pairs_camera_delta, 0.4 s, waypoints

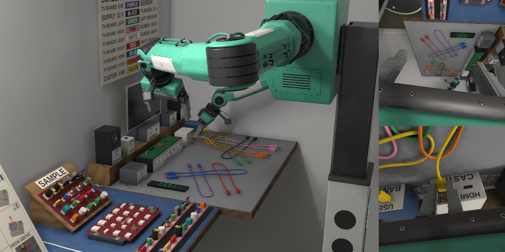R 39 32 2524, -48 76 43, -37 27 -89, 16. L -59 -43 1576, 15 69 71, -88 -23 41, 110. Base. Camera 803, 1 -96 -29

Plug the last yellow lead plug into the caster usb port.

R: position x=-15 y=-2 z=+5 rotation rx=+0.3 ry=-0.7 rz=+0.7 grip=-15 | L: position x=-1 y=+0 z=+0 rotation rx=-0.1 ry=-0.1 rz=-0.2 | base forward=+0 left=+0 turn_left=+0.1
